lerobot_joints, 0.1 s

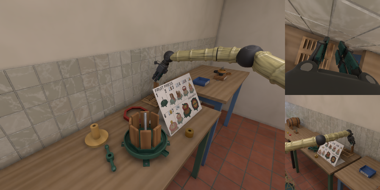R joints 108 33 60 55 110 52 7, 1090 -360 182, 50 9 -86, 18 -98 0, 31. Torso joints 564. Base. Camera 301 409 575, 71 -54 -45, -62 -78 -2
{"j1.pos": 107.6, "j2.pos": 33.2, "j3.pos": 59.5, "j4.pos": 54.9, "j5.pos": 110.1, "j6.pos": 52.1, "j7.pos": 7.3, "grip.pos": 27, "t1.pos": 564.5, "forward.pos": 0.0, "left.pos": 0.0, "turn_left.pos": 0.0}

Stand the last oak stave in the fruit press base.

{"j1.pos": 107.0, "j2.pos": 33.6, "j3.pos": 59.2, "j4.pos": 55.8, "j5.pos": 109.3, "j6.pos": 50.5, "j7.pos": 8.0, "grip.pos": 27, "t1.pos": 564.4, "forward.pos": 0.0, "left.pos": 0.0, "turn_left.pos": 0.0}
